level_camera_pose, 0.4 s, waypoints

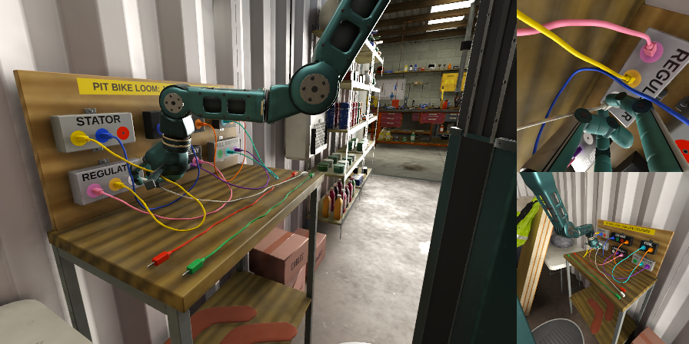R -284 191 616, -69 59 41, -50 -81 31, 21, tips 0 29 105, 12 7 152, -11 6 151. Base. Camera 267, 0 27 96, 100 2 0
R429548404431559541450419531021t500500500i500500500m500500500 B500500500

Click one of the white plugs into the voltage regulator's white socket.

R427548405431559541450419531006i484490490m516490489
